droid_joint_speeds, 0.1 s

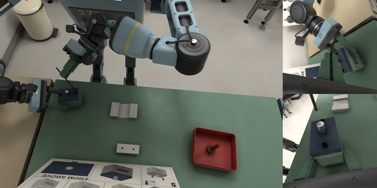R joints 91 50 -79 102 125 -58 -70, 451 -107 31, -19 80 -57, 97 24 0, 48. L joints 116 17 -96 134 30 -73 -3, 400 -89 138, 62 -58 -53, -39 36 -85, 3. Torso joints 432. Base. Camera 769 176 740, -46 1 -89, -7 100 5

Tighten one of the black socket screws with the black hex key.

[0.00, 0.01, 0.00, 0.00, 0.00, 0.00, -0.01, 0.65, -0.11, -0.01, -0.11, 0.00, -0.27, -0.01, 0.02, 1.00, 0.000, 0.000, 0.000, 0.00]
